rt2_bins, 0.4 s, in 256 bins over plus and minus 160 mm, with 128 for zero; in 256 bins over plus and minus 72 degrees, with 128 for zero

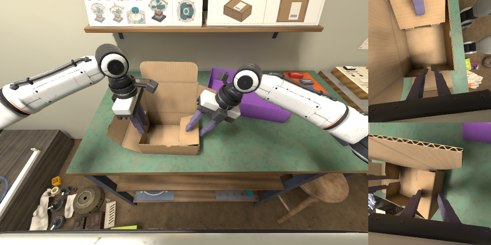R 461 -43 70, 2 45 -89, -4 -89 -45, 50. L 469 154 82, 1 -5 -100, -100 4 -1, 28. Base. Head 0 52. Camera 144 -1 515, 62 0 -78, 0 -100 0

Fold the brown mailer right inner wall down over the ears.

0 128 132 114 104 129 128 156 128 128 128 128 128 128 198 128 128 128 128 128
